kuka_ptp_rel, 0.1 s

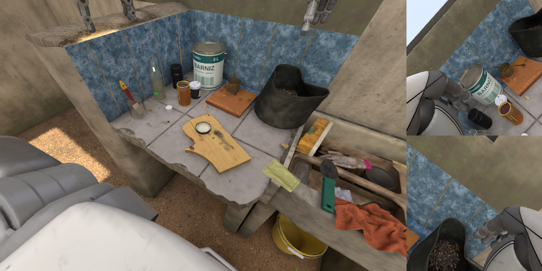R joints 117 26 -68 59 -101 91 -123, 659 108 384, 0 0 -100, 100 0 0, 104, tips 9 -10 133, 25 112 135, 7 113 135, -11 113 131. L joints -44 94 89 123 102 -88 19, 393 521 383, 10 12 -99, -98 16 -8, 91, tips 10 2 134, 25 -105 136, 6 -106 135, -11 -107 131. Torso joints 678. Camera 119 48 495, 55 38 -74, 57 -82 0

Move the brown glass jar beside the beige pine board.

L: PTP_REL {A1 -0.21, A2 -0.99, A3 -2.62, A4 1.09, A5 -2.15, A6 3.74, A7 -3.57}
L: GRIP(95.0)
L: SET_middle({middle_x 0.0, middle_y -2.3, middle_z 0.0})
